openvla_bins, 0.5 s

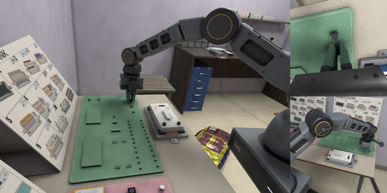R -66 4 801, -9 90 44, 97 -2 24, 10. Base. Camera 1192, 9 -89 -44

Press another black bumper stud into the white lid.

144 111 107 128 128 128 1 128 128 128
